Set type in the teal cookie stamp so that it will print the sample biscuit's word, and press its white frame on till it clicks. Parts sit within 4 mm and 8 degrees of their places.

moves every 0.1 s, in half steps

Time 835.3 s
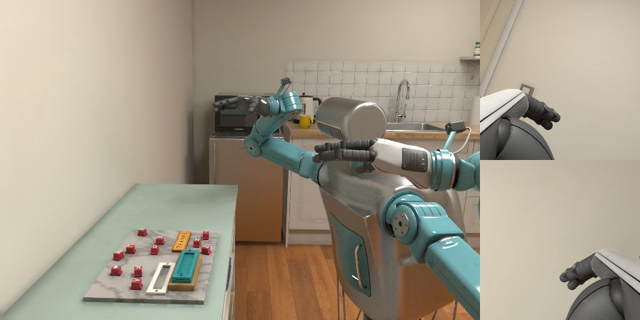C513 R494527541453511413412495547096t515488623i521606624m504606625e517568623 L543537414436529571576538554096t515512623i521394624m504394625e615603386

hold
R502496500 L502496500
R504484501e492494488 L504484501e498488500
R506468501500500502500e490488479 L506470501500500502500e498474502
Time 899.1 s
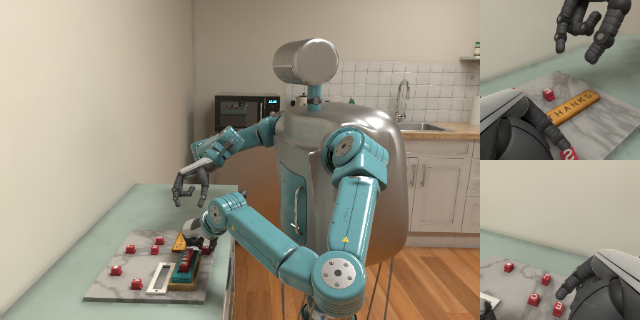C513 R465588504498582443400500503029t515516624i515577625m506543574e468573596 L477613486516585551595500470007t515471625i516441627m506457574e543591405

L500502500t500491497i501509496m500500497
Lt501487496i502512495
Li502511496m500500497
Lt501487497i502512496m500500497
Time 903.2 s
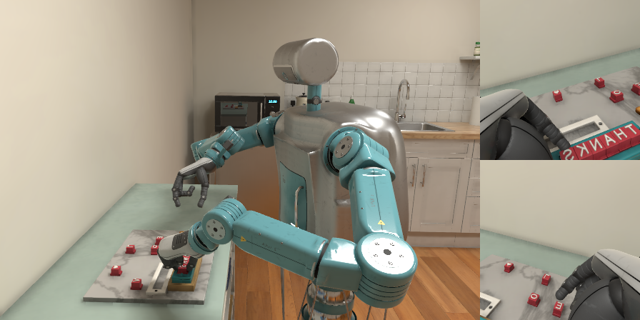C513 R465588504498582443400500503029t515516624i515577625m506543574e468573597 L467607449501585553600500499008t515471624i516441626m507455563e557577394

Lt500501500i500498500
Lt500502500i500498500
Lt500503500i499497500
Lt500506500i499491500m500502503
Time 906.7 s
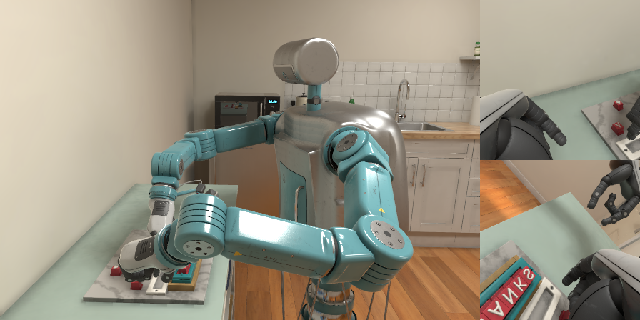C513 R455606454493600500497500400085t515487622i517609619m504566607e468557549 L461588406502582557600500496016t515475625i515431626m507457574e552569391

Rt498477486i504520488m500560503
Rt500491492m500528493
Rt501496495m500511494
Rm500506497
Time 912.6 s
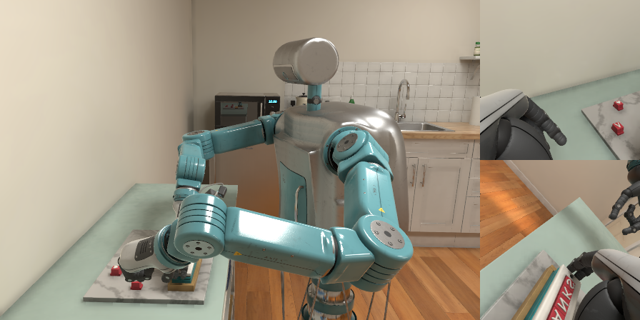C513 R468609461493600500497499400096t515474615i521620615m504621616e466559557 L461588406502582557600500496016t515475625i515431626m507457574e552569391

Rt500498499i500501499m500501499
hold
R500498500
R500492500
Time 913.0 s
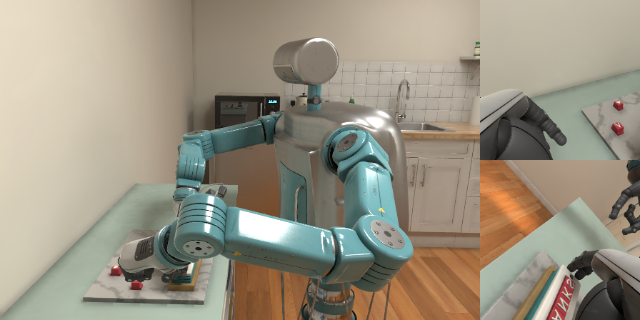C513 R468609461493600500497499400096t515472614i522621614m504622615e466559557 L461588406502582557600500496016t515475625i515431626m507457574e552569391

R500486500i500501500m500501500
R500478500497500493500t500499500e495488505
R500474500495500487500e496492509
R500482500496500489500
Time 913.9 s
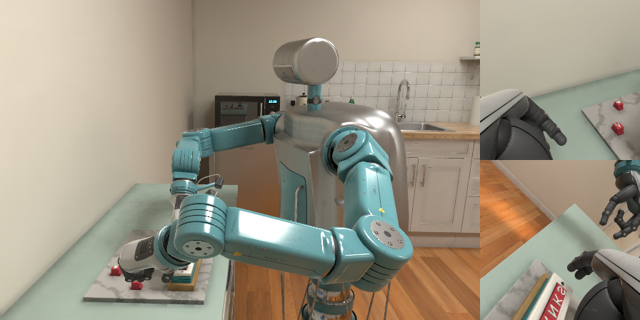C513 R468604460500600497497497400096t515471613i522622614m504623615e465558558 L461588406502582557600500496016t515475625i515431626m507457574e552569391

Rt500512507i500488508m500488508
Ri500487508m500487508
Ri500494504m500494504
Ri500495503m500495503
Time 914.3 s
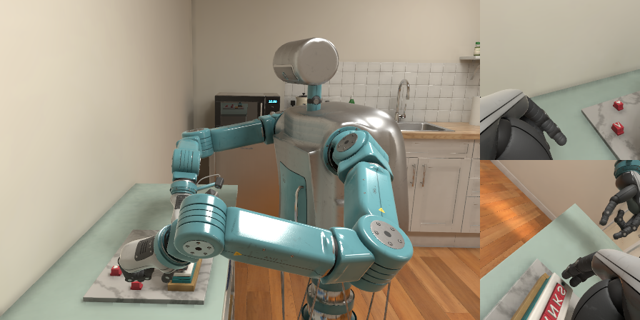C513 R468604460500600497497497400096t515482620i521610622m504611623e465558558 L461588406502582557600500496016t515475625i515431626m507457574e552569391

Rt501504502
Rt501500500i500495502m500496501
Rt500504500i499493502m500496501
R500504502t500501500i500499500m500499500
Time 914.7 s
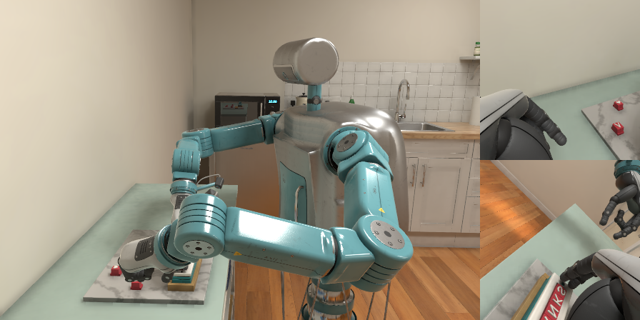C513 R468604460500600497497497400096t516485621i521605624m504607625e465558558 L461588406502582557600500496016t515475625i515431626m507457574e552569391

R500508502t500505501i500498500m500499500
R500514502t500502502i500504499m500502500
R500518500
R500524502
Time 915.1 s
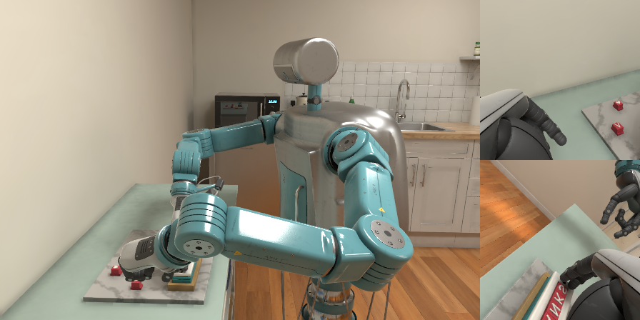C513 R468605461499600496497496400096t515487623i521607624m504606625e465559558 L462588406502582557600500496016t515475625i515431626m507457574e552569391

R500530502500500498500i500499500m500501500
R500532502t501505501i500496501m500500501
Rt501507502i500494502m500498501
Rt501506502i500497501
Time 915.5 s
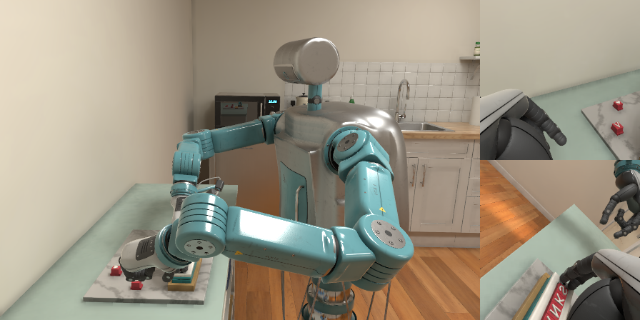C513 R468606460499600496497496400096t514486622i521604625m504605624e465559558 L462588406502582557600500496016t515475625i515431626m507457574e552569391

Rt501505502m500499501
Rt501504501i500501500
R499526504t501503501m500500501
R500512502t500499499i500505498m500504499
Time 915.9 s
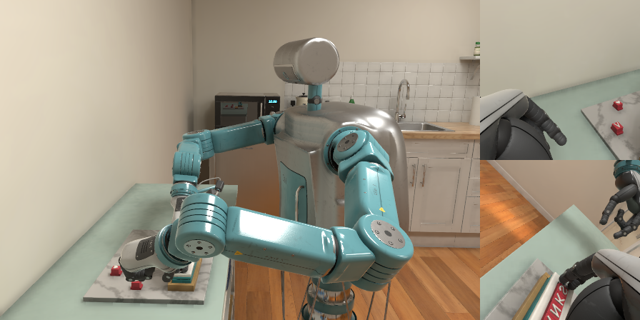C513 R468606460499600495497495400096t514487622i521604625m504605624e465559559 L462588406502582557600500496016t515475625i515431626m507457574e552569391

R500494500t502493497i500510495m500509496
R500470500502502498500t501488494i500513493m500511495
R503446507501506496500t503486493i500512493m500510495
R506436520496520491500t499492496i500510494
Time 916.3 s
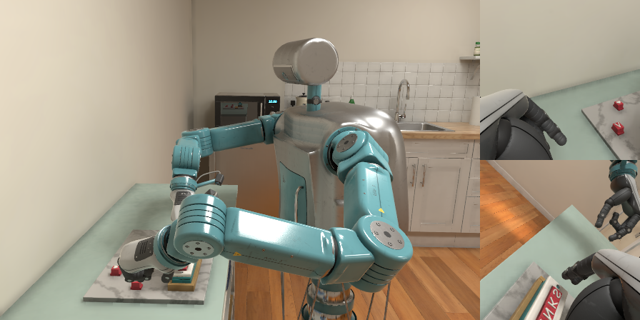C513 R468600461501600496495496400096t515478618i521612622m504616620e465556559 L461588406502582558600500496016t515475625i515431626m507457574e552569391

R509440533491534486500t499497498i500507495e486472544
R511450543487546483500i500505496
R515460552485550482500t499501499i501504496
R518464557483550482500t501501500
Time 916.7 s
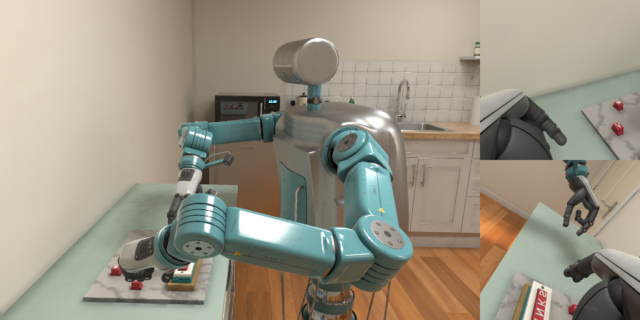C513 R471589469509599486465490407096t514475616i521616619m504618618e462553570 L461588406502582558600500496016t515475625i515431626m507457574e552569391

R518466557481548484500
R517470553484540488500t501500500i500501499
R513476542490528492500
R507488524
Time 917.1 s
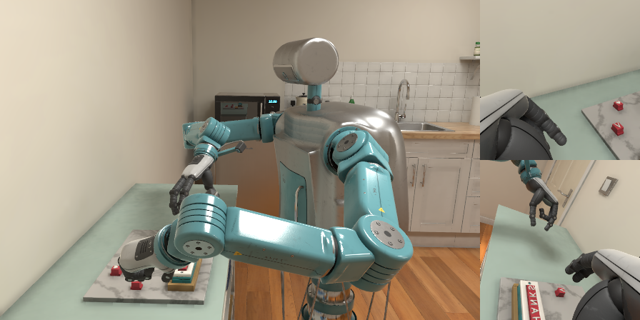C513 R475583479511595472439484422096t515476616i521618617m504618618e462555581 L461588406502582558600500496016t515475625i515431626m507457574e552569391

R503496507
R500500500500500500500
hold
hold
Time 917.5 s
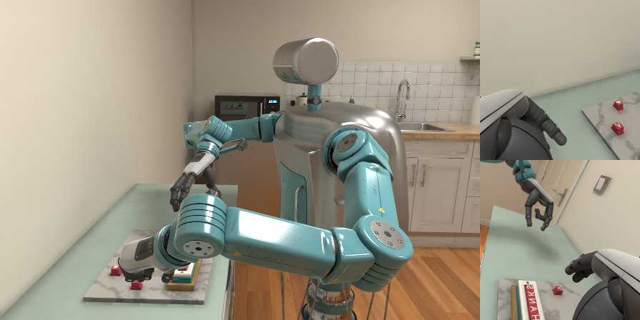C513 R475582480511595471438484423096t515476616i521618617m504618618e462555582 L461588406502582558600500496016t515475625i515431626m507457574e552569391

hold
hold
hold
hold
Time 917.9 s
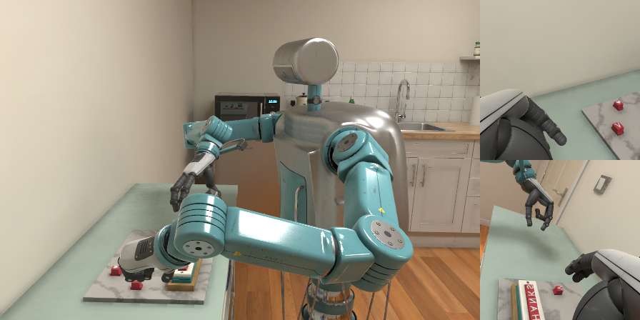C513 R475582480511595471438484423096t515476616i521618617m504618618e462555582 L461588406502582557600500496016t515475625i515431626m507457574e552569391

hold
hold
hold
hold
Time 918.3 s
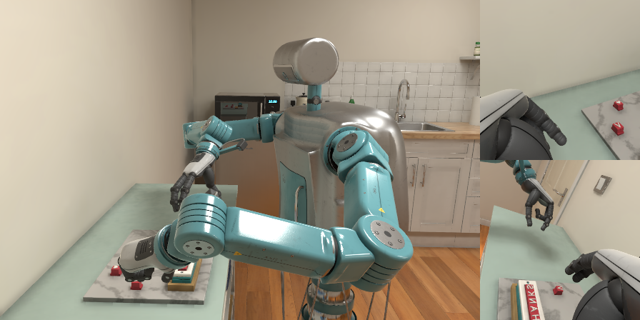C513 R475582480511595471438484423096t515476616i521618617m504618618e462555582 L461588406502582557600500496016t515475625i515431626m507457574e552569391

done
